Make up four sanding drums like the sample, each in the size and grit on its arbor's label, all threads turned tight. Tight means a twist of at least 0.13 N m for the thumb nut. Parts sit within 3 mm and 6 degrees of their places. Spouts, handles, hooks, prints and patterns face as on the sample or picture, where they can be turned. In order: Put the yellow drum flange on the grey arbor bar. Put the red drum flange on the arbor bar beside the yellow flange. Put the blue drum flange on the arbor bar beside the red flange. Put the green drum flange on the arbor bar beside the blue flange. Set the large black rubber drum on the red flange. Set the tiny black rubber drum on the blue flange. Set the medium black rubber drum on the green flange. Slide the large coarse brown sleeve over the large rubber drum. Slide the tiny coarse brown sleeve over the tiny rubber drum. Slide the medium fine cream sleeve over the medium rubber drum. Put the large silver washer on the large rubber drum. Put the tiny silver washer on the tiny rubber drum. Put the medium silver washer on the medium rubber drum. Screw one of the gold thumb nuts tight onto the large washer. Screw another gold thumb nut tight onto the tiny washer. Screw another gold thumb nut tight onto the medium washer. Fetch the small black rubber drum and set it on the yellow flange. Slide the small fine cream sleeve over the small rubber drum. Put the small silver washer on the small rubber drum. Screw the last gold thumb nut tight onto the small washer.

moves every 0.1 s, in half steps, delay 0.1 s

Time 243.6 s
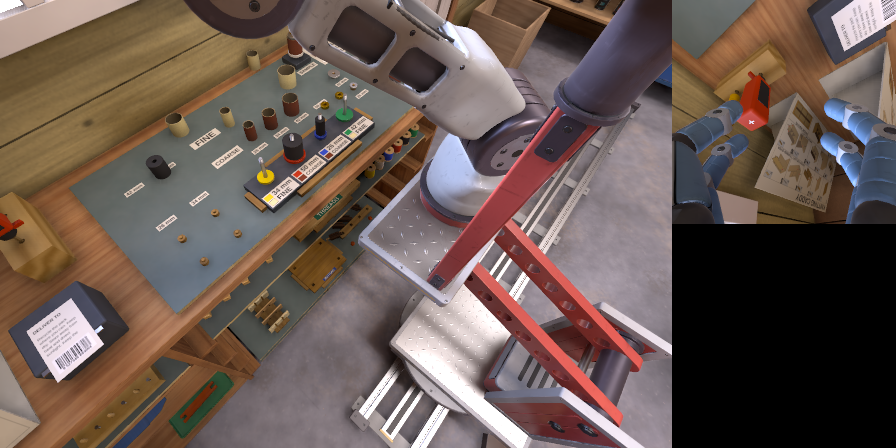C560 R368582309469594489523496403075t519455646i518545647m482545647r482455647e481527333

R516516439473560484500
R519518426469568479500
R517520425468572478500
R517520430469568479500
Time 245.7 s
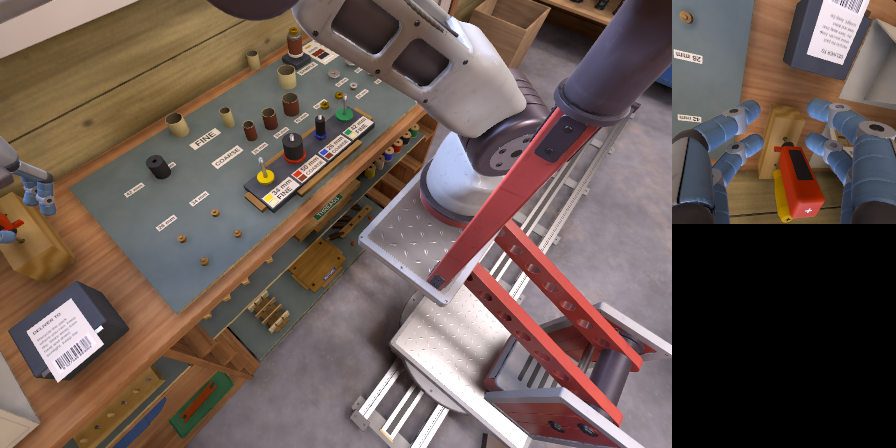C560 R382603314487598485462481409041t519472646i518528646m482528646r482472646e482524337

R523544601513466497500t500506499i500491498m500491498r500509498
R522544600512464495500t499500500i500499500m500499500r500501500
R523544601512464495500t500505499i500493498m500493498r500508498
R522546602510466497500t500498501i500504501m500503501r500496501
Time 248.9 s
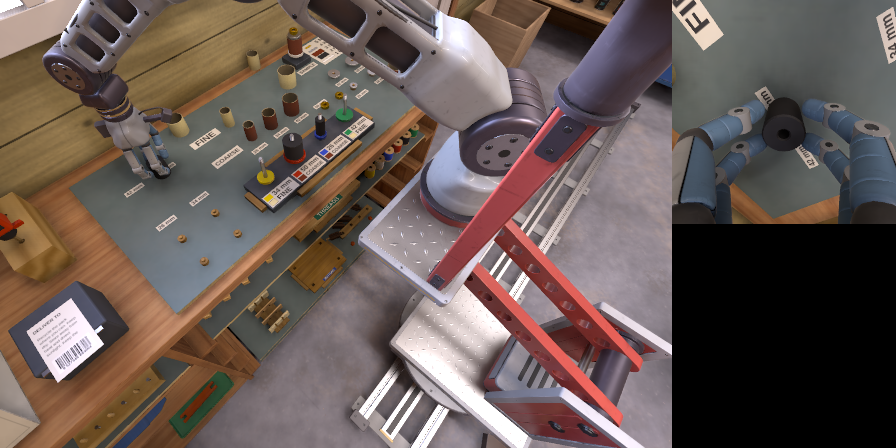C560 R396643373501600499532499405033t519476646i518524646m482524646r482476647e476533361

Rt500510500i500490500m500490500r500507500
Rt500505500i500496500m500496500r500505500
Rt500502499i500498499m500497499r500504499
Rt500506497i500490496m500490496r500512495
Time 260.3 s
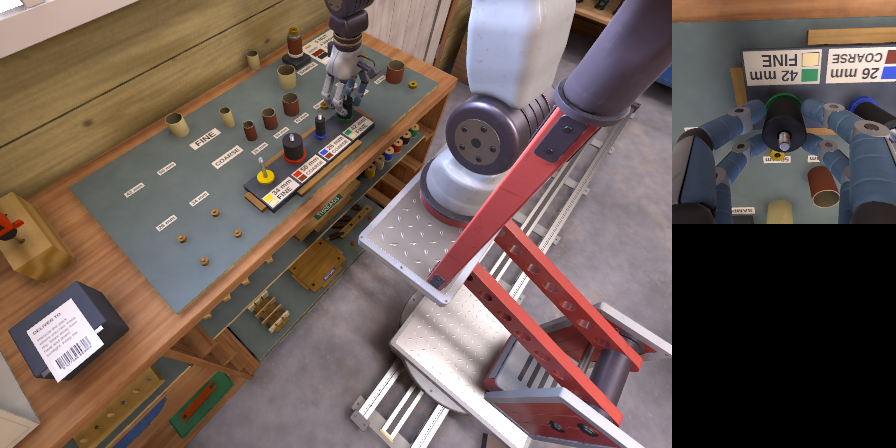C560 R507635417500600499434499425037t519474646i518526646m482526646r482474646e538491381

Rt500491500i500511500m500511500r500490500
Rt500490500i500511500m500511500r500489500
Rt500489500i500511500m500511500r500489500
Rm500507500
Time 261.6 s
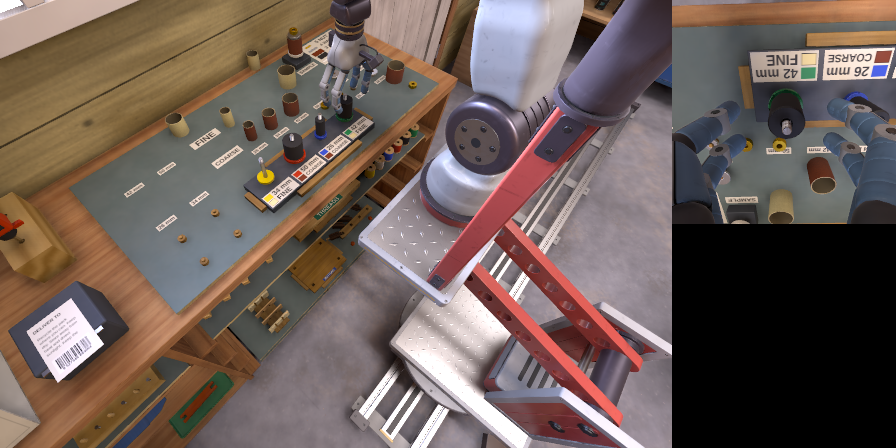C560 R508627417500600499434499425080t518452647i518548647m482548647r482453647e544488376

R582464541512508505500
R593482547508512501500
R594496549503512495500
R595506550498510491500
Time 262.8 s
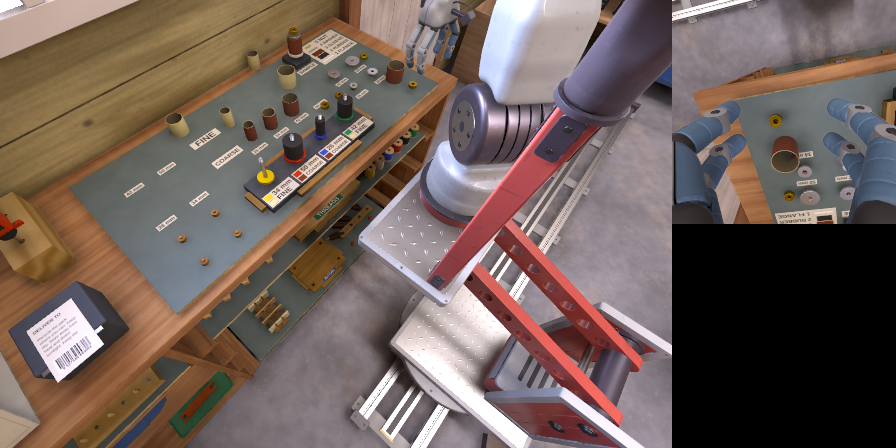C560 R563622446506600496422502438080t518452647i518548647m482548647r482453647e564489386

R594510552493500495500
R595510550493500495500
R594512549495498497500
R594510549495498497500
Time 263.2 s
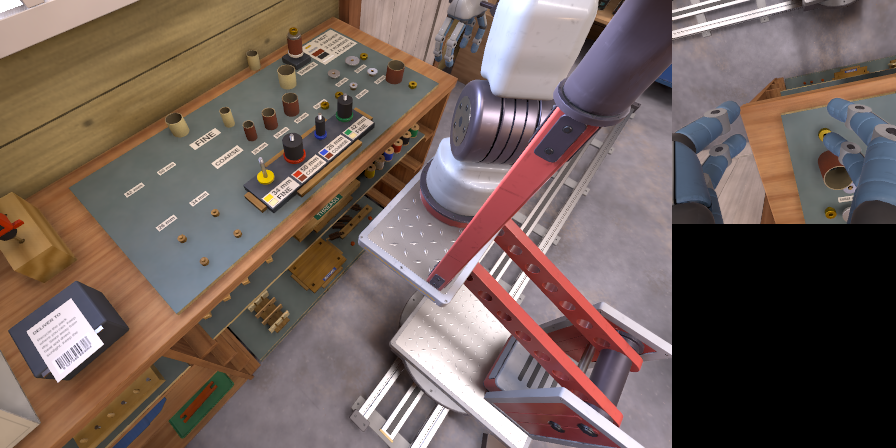C560 R583624456508599490421500438080t518452647i518548647m482548647r482453647e571494398

R594510549496496495500
R594512549497496497500
R594510549497496497500
R594512549496494495500
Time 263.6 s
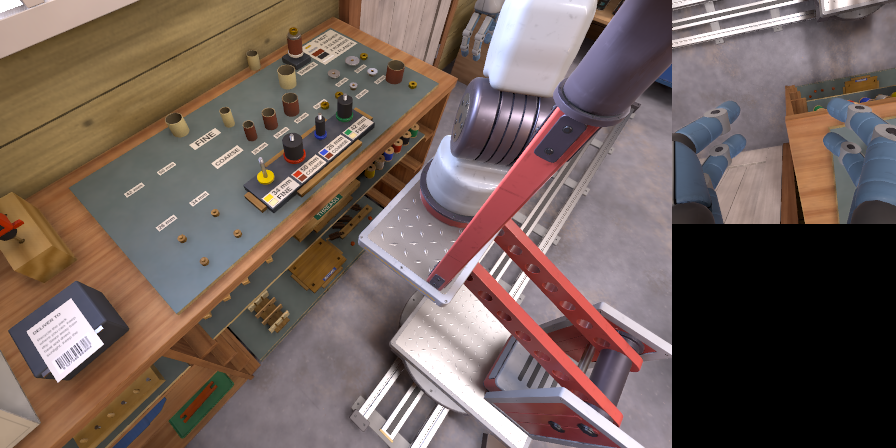C560 R604626466510599487423499436080t518452647i518548647m482548647r482453647e581500407

R590512547496492495500
R582514543497494497500
R571514537499494496500
R555516527
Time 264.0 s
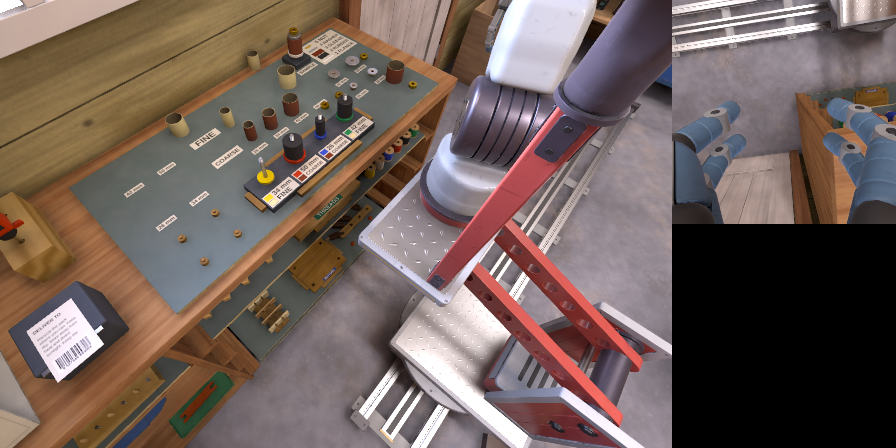C560 R623629476512598485426499433080t518452647i518548647m482548647r482453647e590509416

R537514519499496498500
R520512512
R508508506500500500500
hold
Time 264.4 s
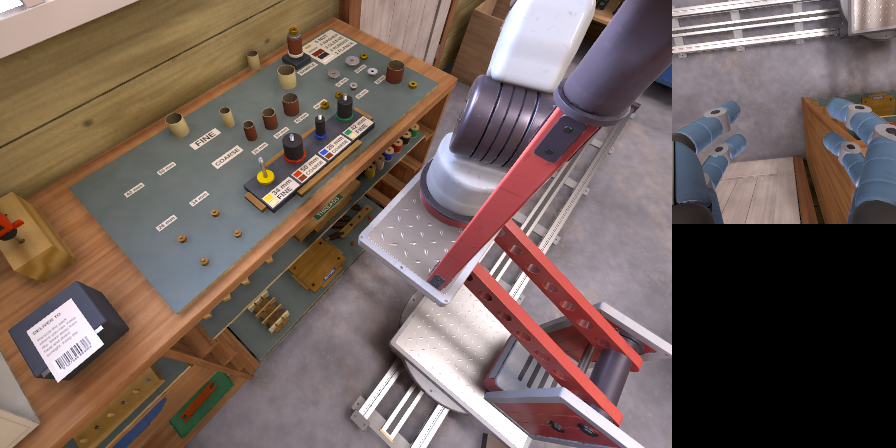C560 R631632481514598484428499431080t518452647i518548647m482548647r482453647e595514420

hold
hold
R507494484493504495500
R516490466485510489500
R523482446476514484500
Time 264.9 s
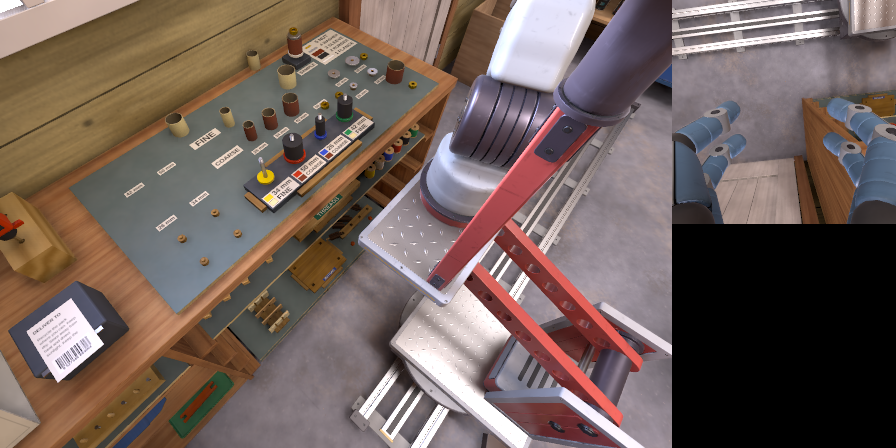C560 R632632480515597482427498432080t518452647i518548647m482548647r482453647e595515420

R527474433468518480500
R527464424465522477500
R523458422461522476500
R518450422461522476500
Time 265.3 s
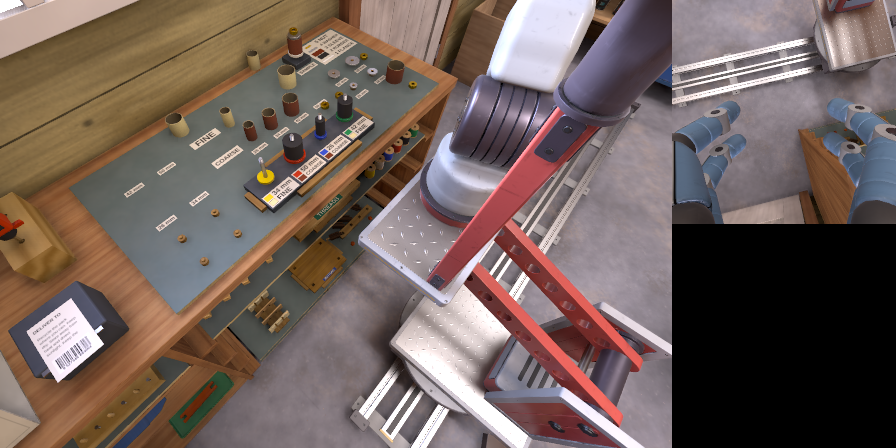C560 R638626466524589460418496442080t518452647i518548647m482548647r482453647e595514420

R513444426461524476500
R508442433462522477500
R503446445466520479500
R499456459473514484500
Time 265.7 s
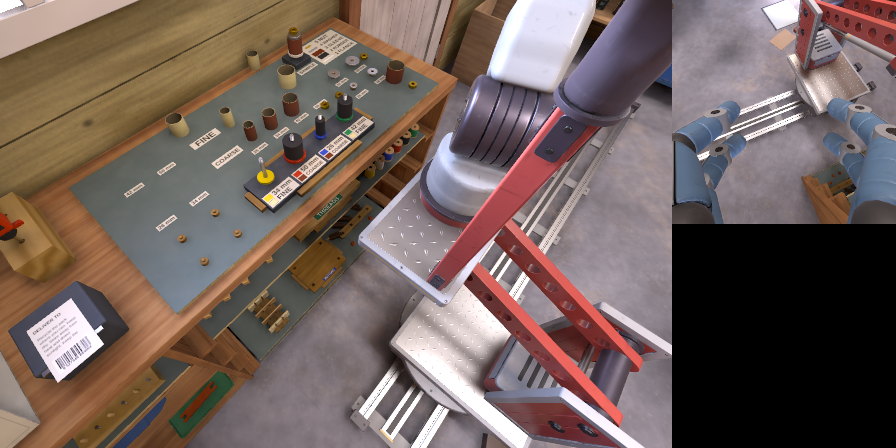C560 R641614449529570434410497457080t518452647i518548647m482548647r482453647e595514420

R498470473482510489500
R498486486490506495500
hold
hold
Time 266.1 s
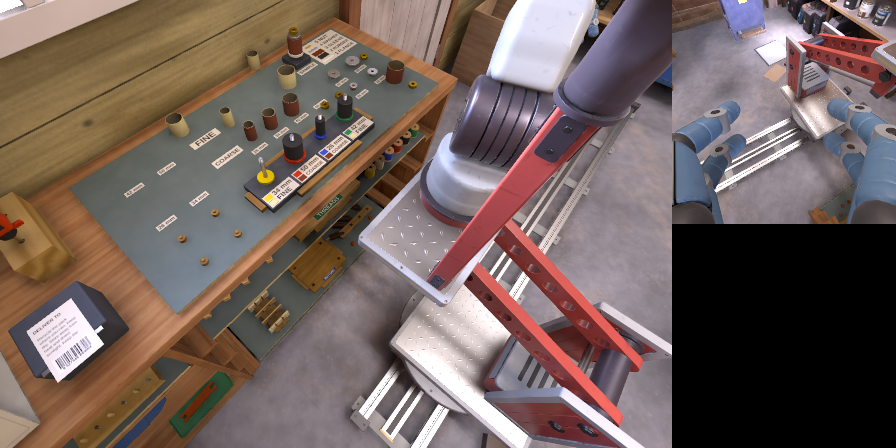C560 R641607443529558423406500465080t518452647i518548647m482548647r482453647e595515420

hold
R485502505t500502500i500498500m500498500r500501500
R465506509500498500500t500506500i500495500m500495500r500505500
R441512514505490506500t500509500i500491500m500491500r500508500
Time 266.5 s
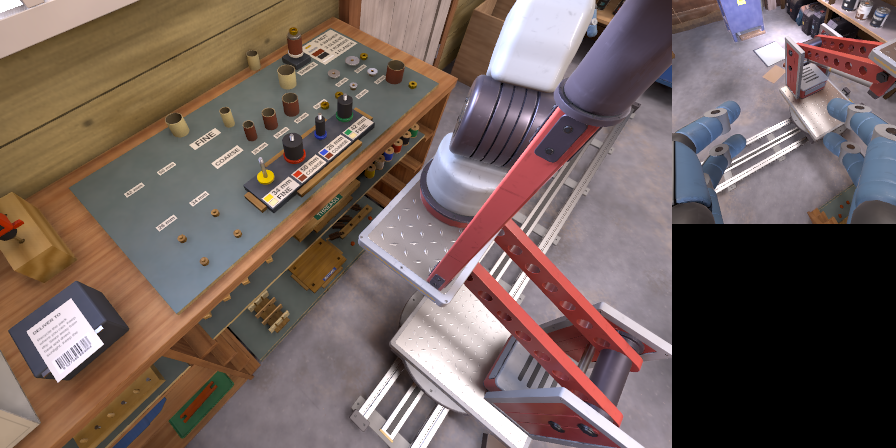C560 R639607443528557423406500465078t518453647i518547647m482547646r482453647e594515421

R422516516513484512500t500511500i500489500m500489500r500511500
R406518519521478519500t500510500i500488500m500489500r500511500
R396520523529476522500t500503499i500494499m500494499r500506499
R392522524534480524500i500499500m500499500r500501500
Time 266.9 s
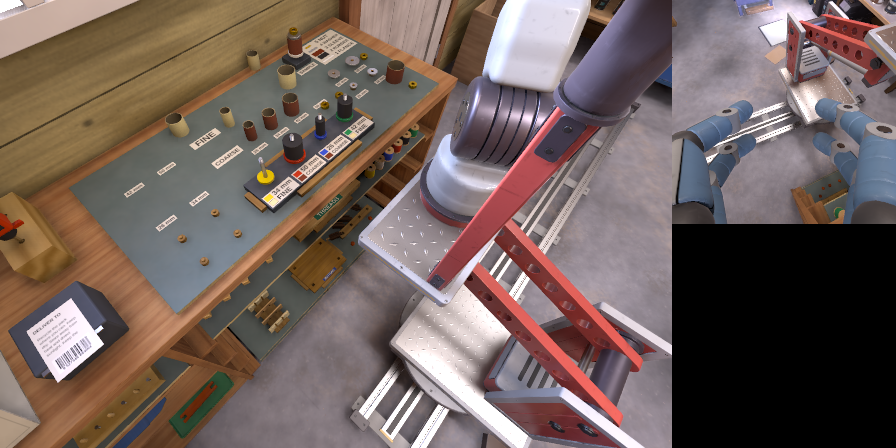C560 R622611447532568434412495453054t518465647i518535647m482535647r482464647e585510419

R392522524531482524500t500502500i500499500m500498500r500502500
R393522523529484522500i500496500m500496500r500505500
R393522523529486522500t500509499i500487498m500487498r500513498
R393522523529488522500t500501500i500498500m500499500r500501500
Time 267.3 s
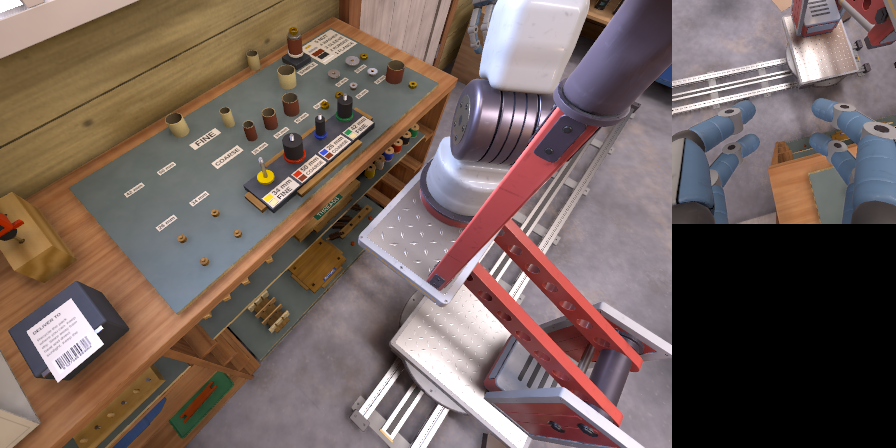C560 R599617453527585455420494440049t518467647i518532646m482532646r482468647e574502411

R392522524529488522500
R393522523528488521500i500505501r500495501
R393524523527488522500
R394524524525490520500
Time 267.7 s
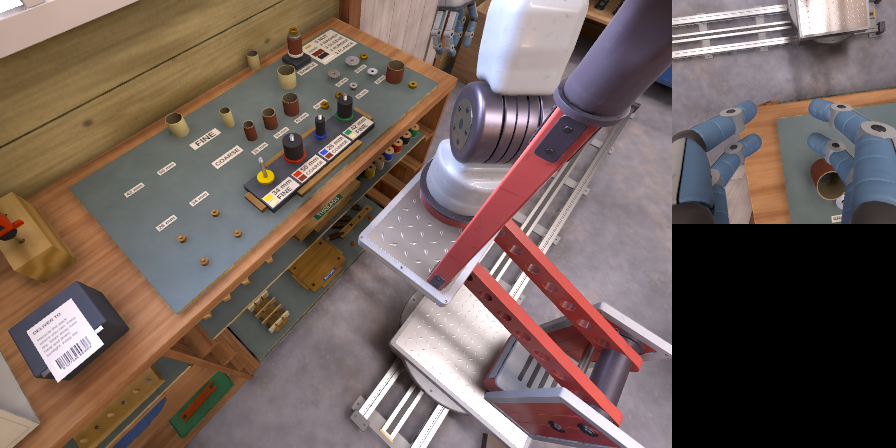C560 R575622458517596476427496432047t518468646i518531646m482531646r482469647e566498405

R396526523525492520500
R403526522523492517500
R416524519519492516500
R434524515513496512500
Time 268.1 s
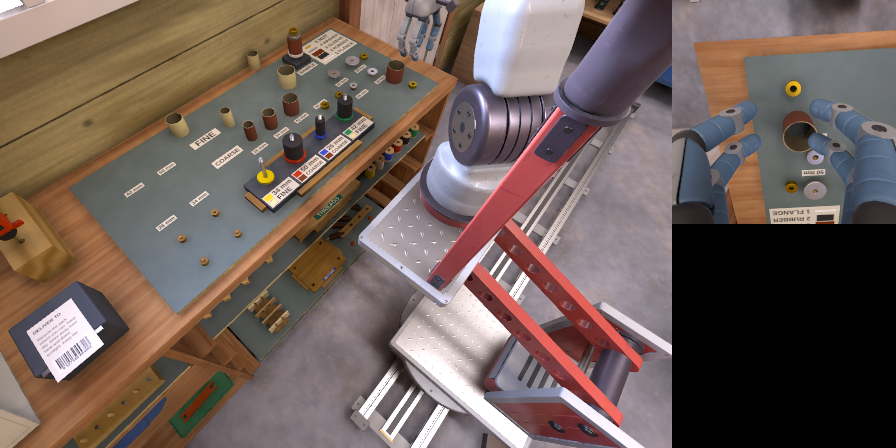C560 R554627463505600493432499427048t518468646i518531646m482532646r482469647e560497403

R454522510511498509500
R472518508505498506500
R487510503
R496506501
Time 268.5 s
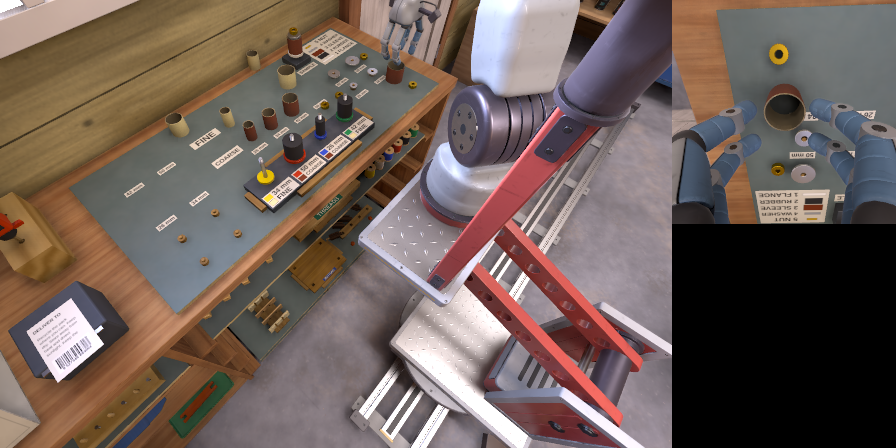C560 R545631466500600499434499425048t518468646i518531646m482532646r482469647e556498404

hold
hold
hold
R500510500
R502524499
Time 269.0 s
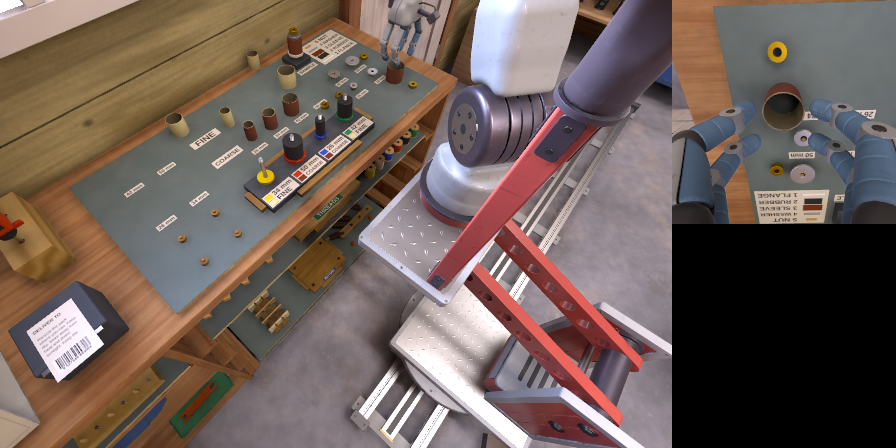C560 R544632466500600499434499425048t518468646i518531646m482532646r482469647e556498405

R500534500
R500538500
R500536500
R500530500
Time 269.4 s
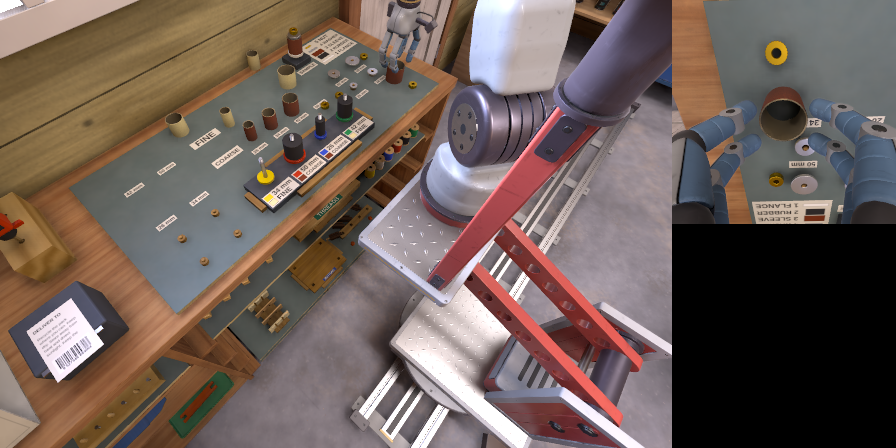C560 R544638466500600499434499425048t518468646i518531646m482532646r482469647e555501409

R501520502
R500512500
hold
hold
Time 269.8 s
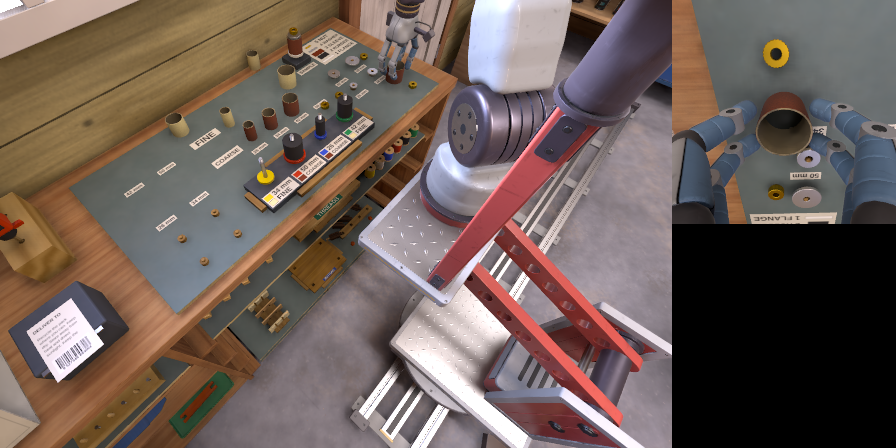C560 R545643466500600499434499425048t518468646i518531646m482532646r482469647e555503412

hold
Rt500503500i500497500m500497500r500504500
Rt500507500i500493500m500494500r500507500
Rt500510500i500490500m500490500r500505500
Rt500505500i500495500m500496500r500505500
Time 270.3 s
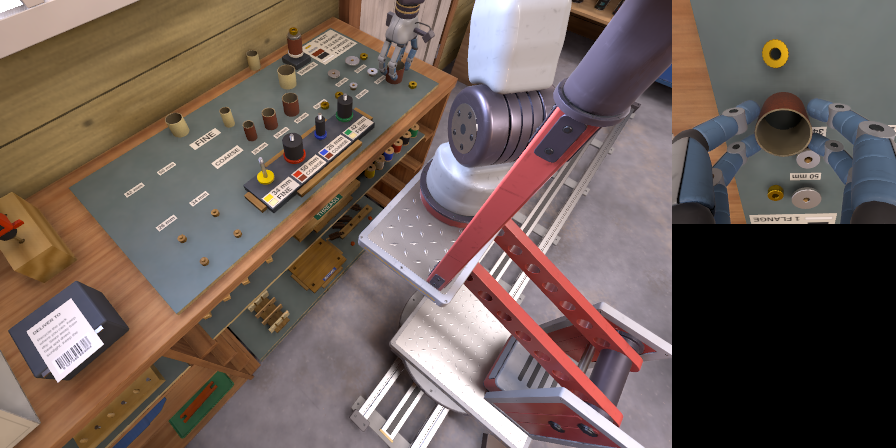C560 R544643466500600499434499425039t518472646i518527646m482528646r482473647e554503412

Rt500499500i500501500m500496500r500505500
Rt500504499i500495499m500496499r500506499
Rt500510497i500486496m500488497r500513496
Rt500511497i500484496m500485496r500515495
R500494500
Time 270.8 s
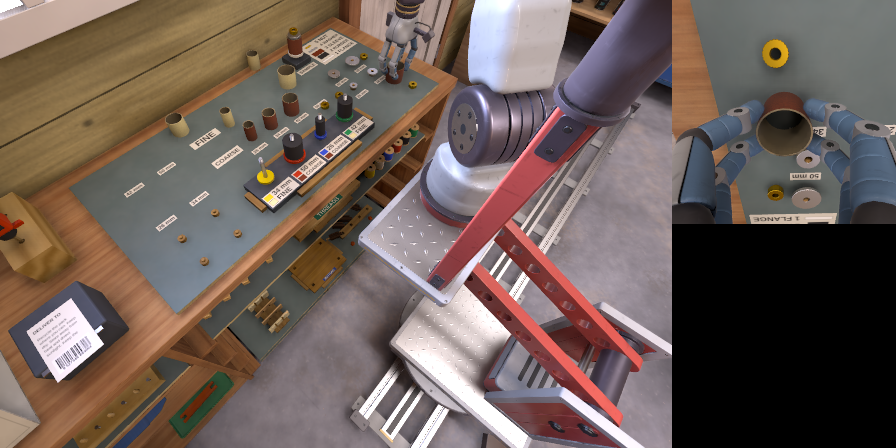C560 R544643466500600499434499425034t518476646i518525647m482525646r482475647e554503412

R500482500i500486496
R496464495
R490446488
R477432473
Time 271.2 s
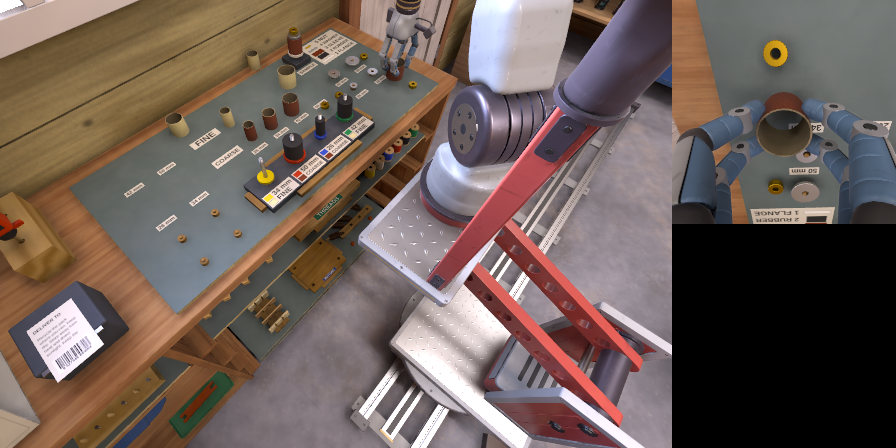C560 R544639465500600499434499425032t519476646i518524646m482524646r482476646e555501409

R460428450
R444436432
R437450423i500486495m500486495
R433464418t500511497i500484495m500484495r500516495
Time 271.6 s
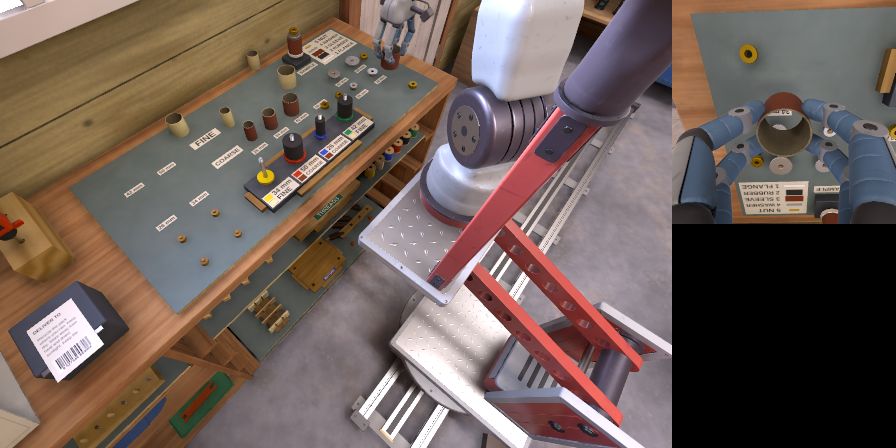C560 R536625456500600500434500425032t519476646i518524646m482524646r482476646e554493394

R430474415t500512496i500482494m500482494r500518494
R429480413t500513496i500481494m500482494r500520494
R429482413
R429482411
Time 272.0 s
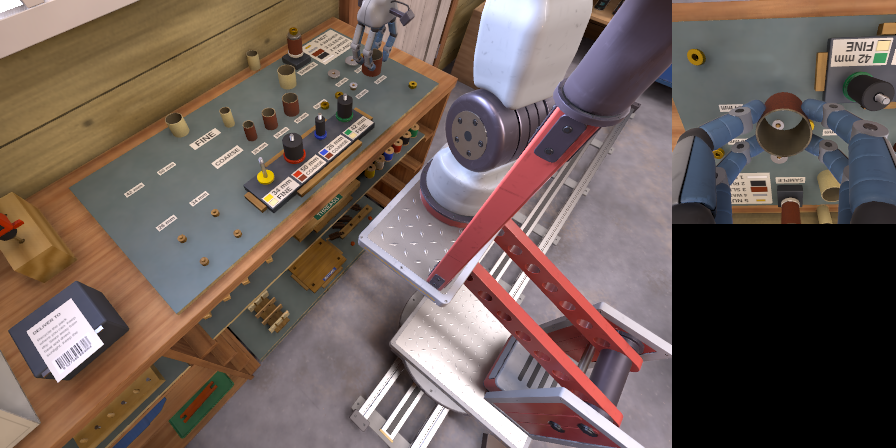C560 R522619438500600500434500425031t519476646i518524646m482524646r482476646e551488380

R428482412
R429482413
R429484413
R429484413
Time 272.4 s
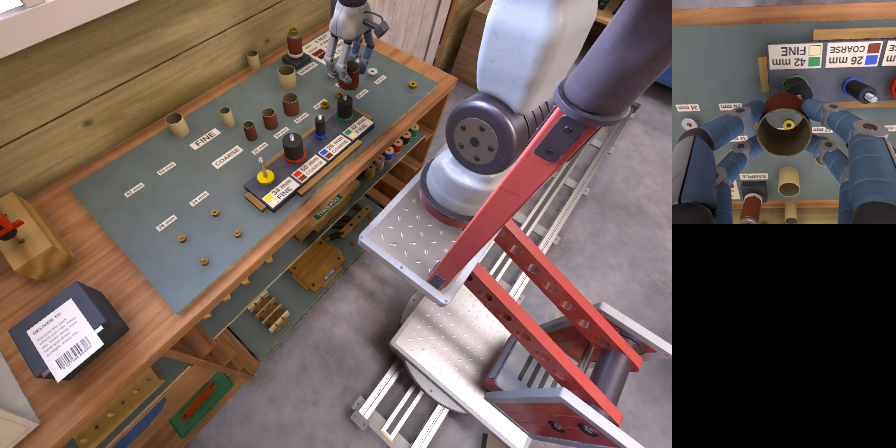C560 R507615419501600500434500425031t519477646i518524646m482524646r482477646e549485369

R429484413
R428484412
R426488413
R429498416
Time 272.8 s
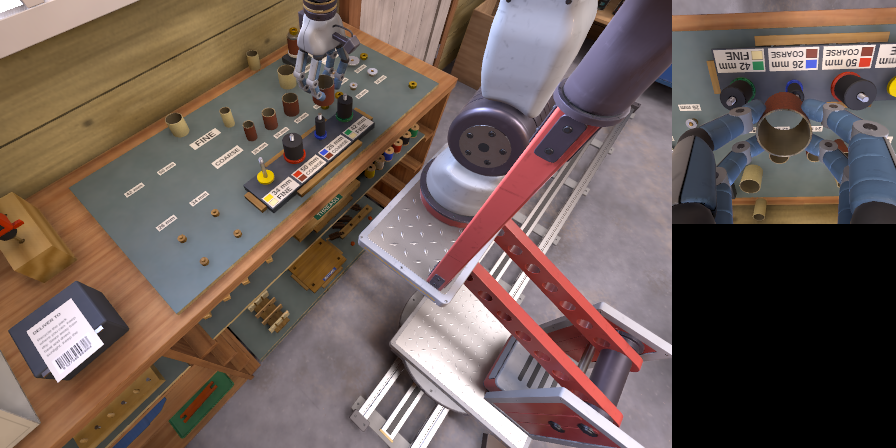C560 R492612401501600500434501425031t519477646i518524646m482524646r482477646e548484361

R435508424
R449518441
R466528460
R482530479
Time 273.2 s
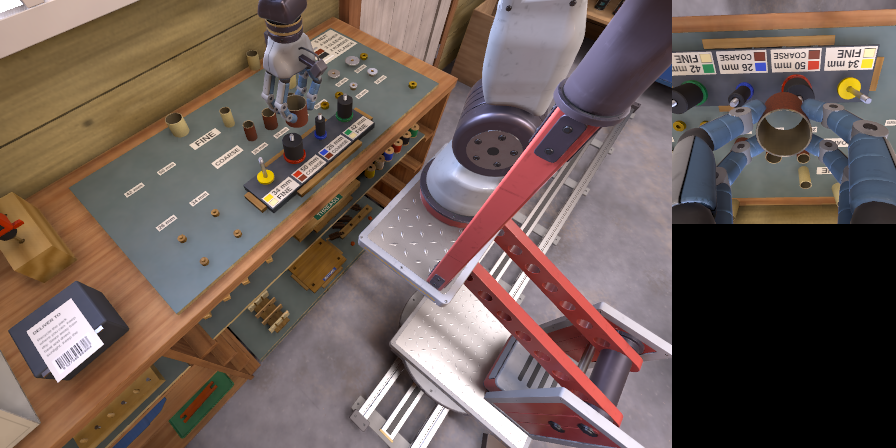C560 R479613385501600500434501425031t519477646i518524646m482524646r482477646e542485359

R492522491t499508497i500487496m500488496r500513496
R499512498
hold
hold
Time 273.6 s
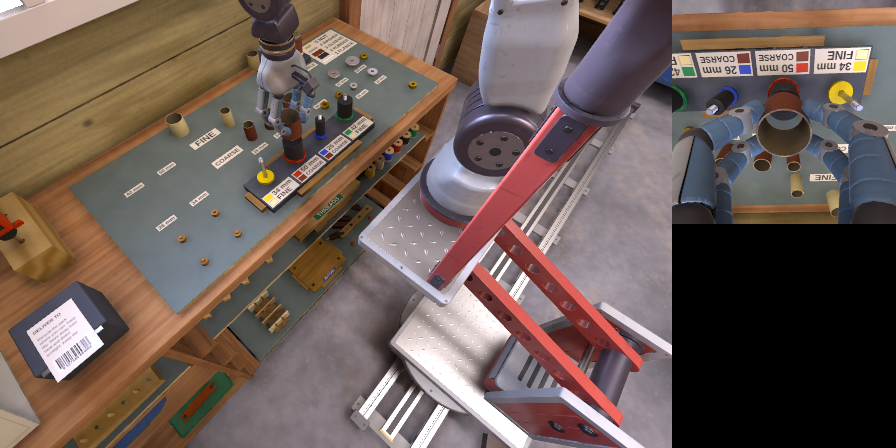C560 R477617382500600500434500425032t518476646i518524646m482524646r482476646e537486359

hold
R498502501
R500506500
R500508500
R500510500
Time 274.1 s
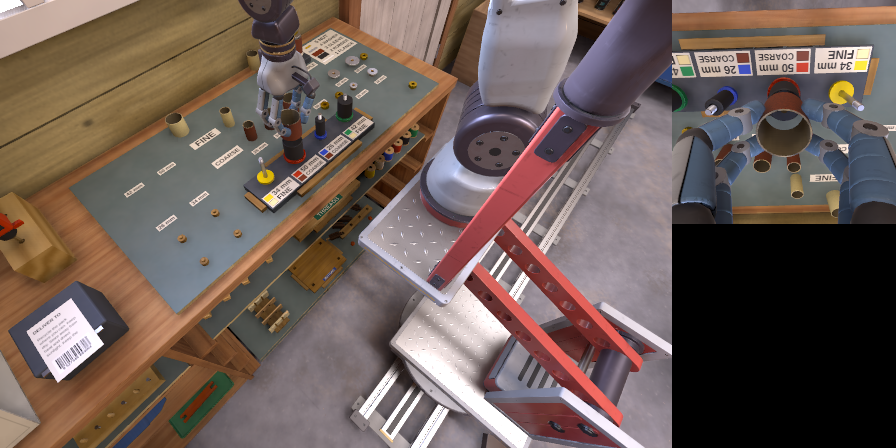C560 R477618382500600500434500425032t518476646i518524646m482524646r482476646e537487360

R500512500
R500510500
R500510500
R500512500
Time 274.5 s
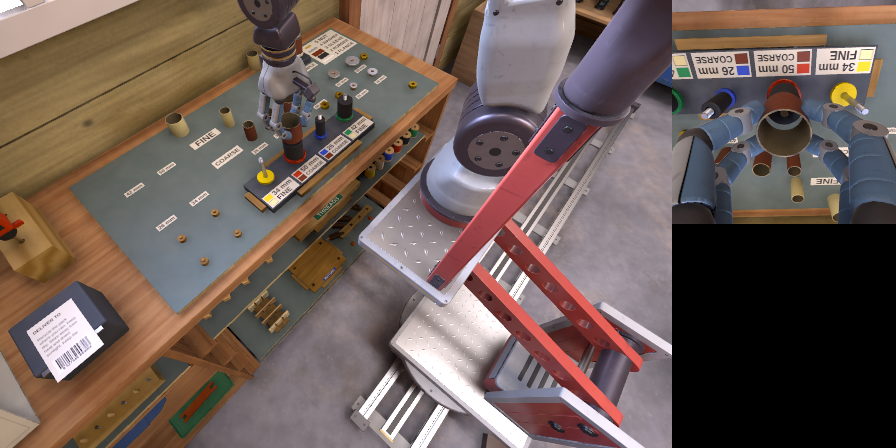C560 R477620382500600500434500425032t518476646i518524646m482524646r482476646e535487360

R500512500
R500510500
R500510500
R500512500
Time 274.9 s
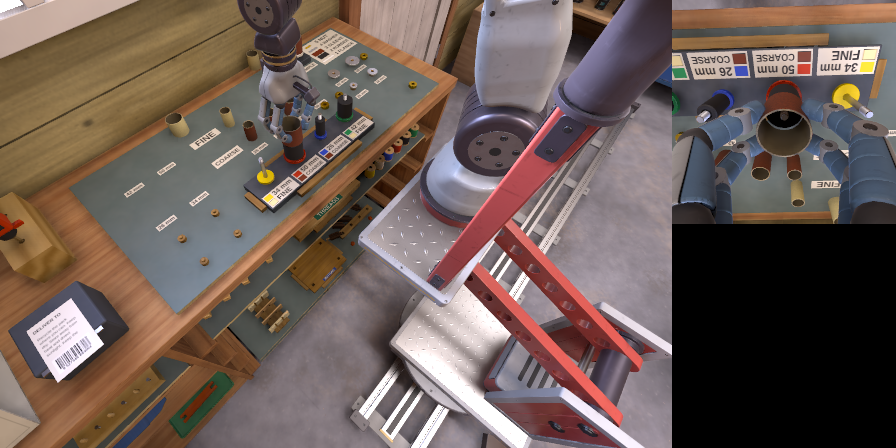C560 R477623382500600500434500425032t518476646i518524646m482524646r482476646e533488361

R500510500
Rt500509498
Rt500510497i500485495m500485496r500515495
Rt500512496i500483494m500483494r500517494
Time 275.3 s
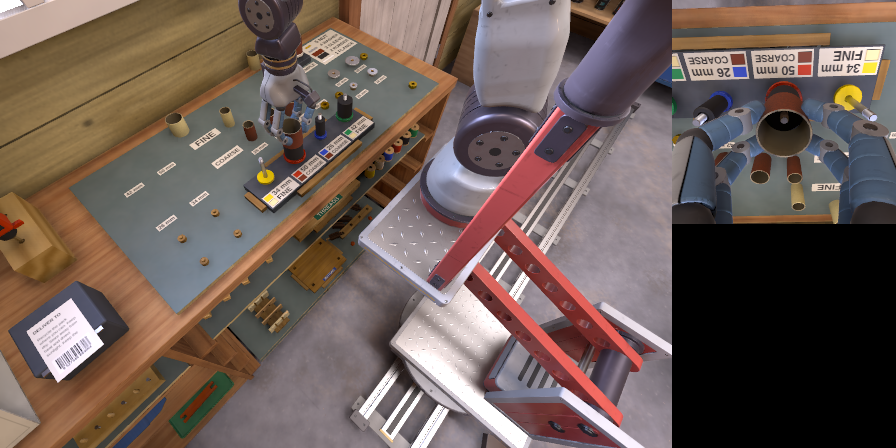C560 R477624382500600499434500425032t518476646i518524646m482524646r482476646e532488361

Rt500513496i500481493m500481494r500519493
R500508500
R500518500
R500530500
R500538500
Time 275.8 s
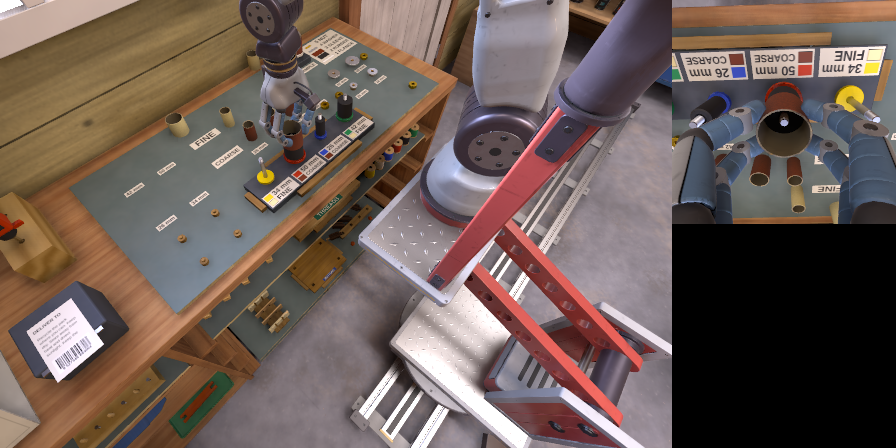C560 R477626382500600500434500425031t519477646i518523646m482524646r482477646e531489362

R500538500
R502534499
R500528500
R500524500
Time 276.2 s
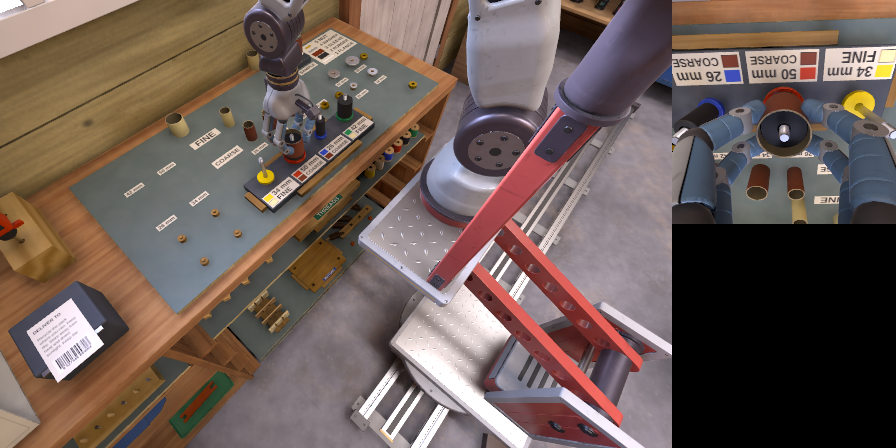C560 R477632382500600500434500425031t519477646i518523646m482524646r482477646e526491364

R500518500
hold
hold
hold
R500500500
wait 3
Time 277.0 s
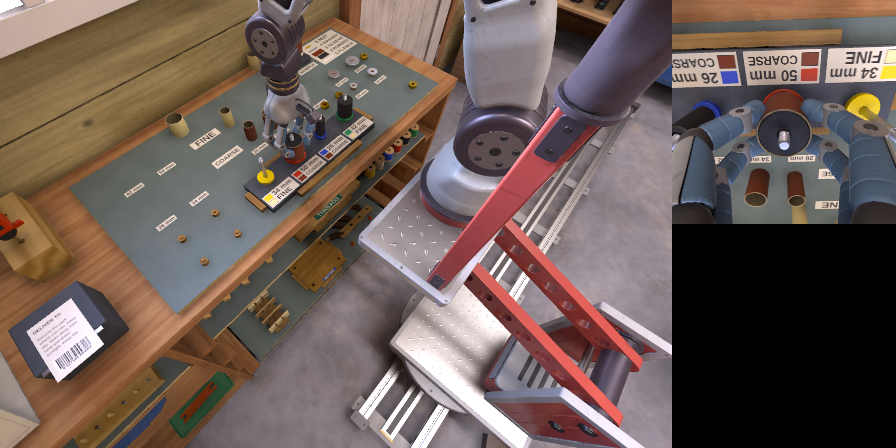C560 R477634382500600500434500425032t519476646i518524646m482524646r482476646e524492365

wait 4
Rt500509497i500487496m500487496r500513496
Rt500503499i500496499m500496499r500504499
Rt500499500i500501500m500501500r500499500
hold
Rt500499500
Ri500501500m500501500r500499500
Rt500497500i500503500m500503500r500497500
Rt500496500i500504500m500504500r500496500
Rt500496500i500504500m500504500
Rm500502500r500497500
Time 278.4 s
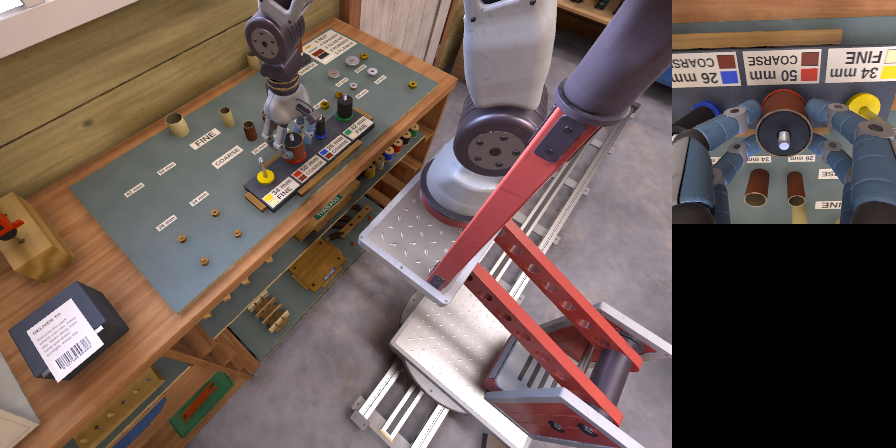C560 R477634382500600500434500425041t519471646i518528646m482529646r482472646e524492365

R500498500
R500488500
R500472500500498500500m500501500
R497452503500496500500
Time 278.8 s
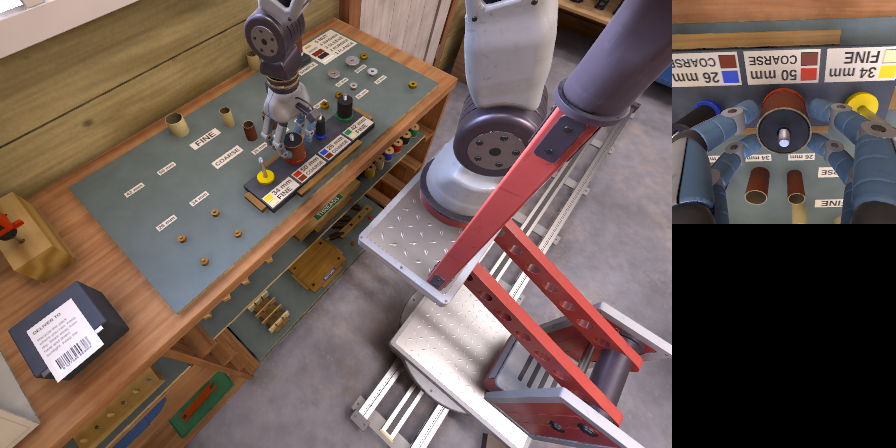C560 R477632382500600500434500425045t519470646i518530646m482530646r482470646e526491364

R485440510500490500500
R461446525500480500500
R439466539499472498500
R425492548499470498500
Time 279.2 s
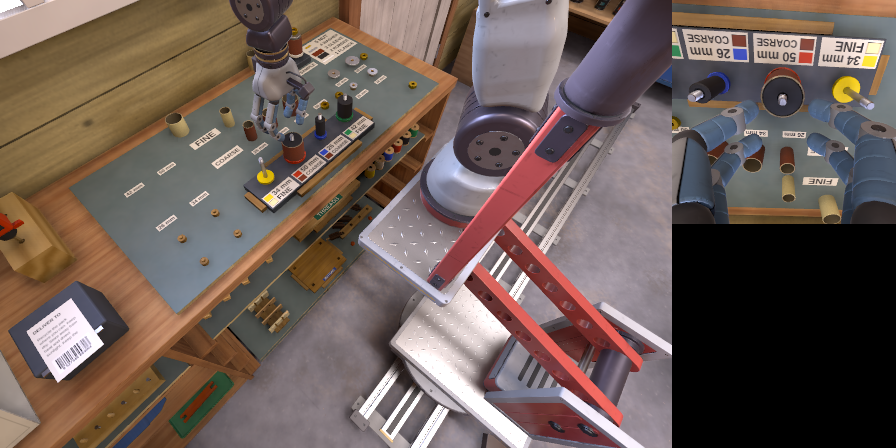C560 R471622386500600499442500418045t519470646i518530646m482531646r482469646e531489362

R421512549500470500500
R421524549501470502500
R424528549501470502500
R431528546501472502500
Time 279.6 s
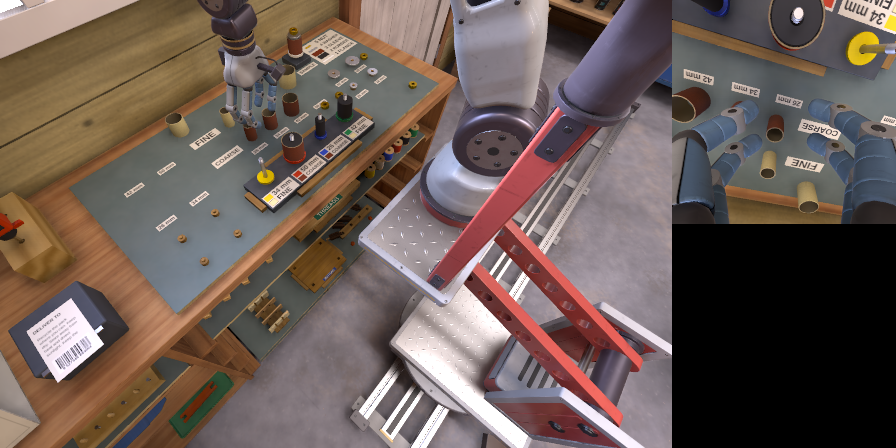C560 R455624396501600499462499408045t519470646i518530646m482531646r482469646e519495369

R440528538500476500500
R454526529500480500500
R468524522501486502500
R483514511501492502500
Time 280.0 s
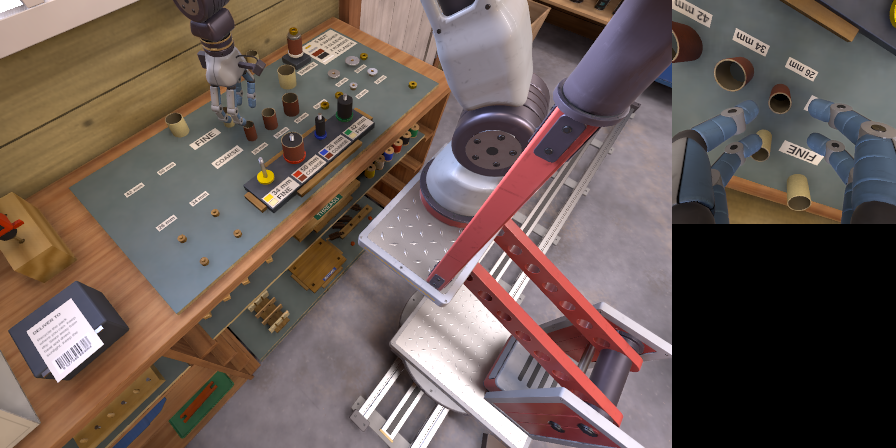C560 R443630404501600499478499402045t519470646i518530646m482531646r482469646e507504375

R493508504
hold
R500502500
hold
hold
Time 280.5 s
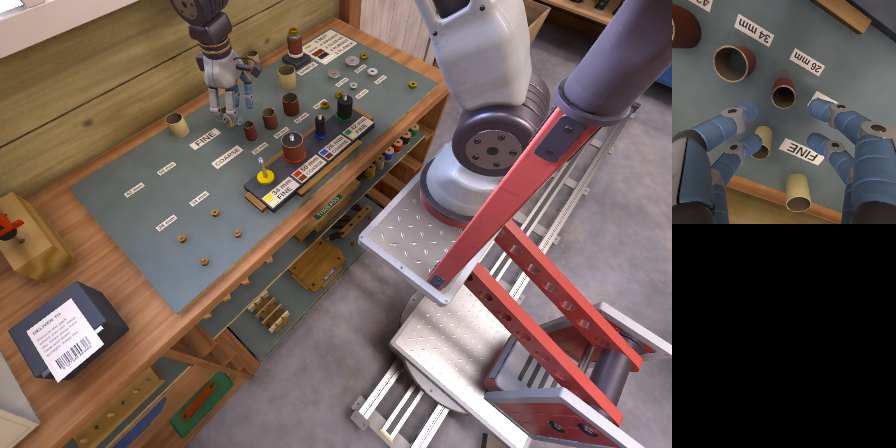C560 R441632405501600499480499402045t519470646i518530646m482531646r482469646e505506376

R500512500t500501500i500499500m500499500r500502500
R500524500t500504500i500496500m500496500r500505500
R500534500
R502538499t500503500i500496500m500496500
R500538500t500503500i500496500m500496500r500505500
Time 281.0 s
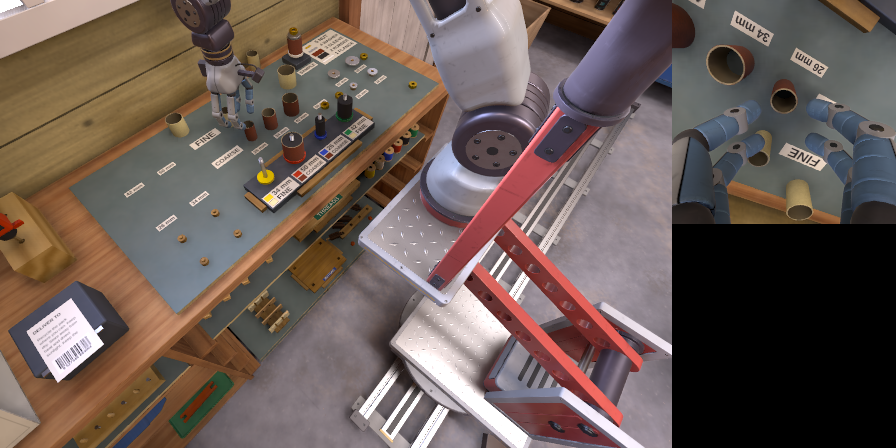C560 R441636405501600499480499402039t519473646i518528646m482528646r482473646e503508377

R500530500t500500501i500500501m500500501r500501501
R500520500t500501500i500498500m500498500r500503500
R502512499i500501500m500500501r500498500
hold
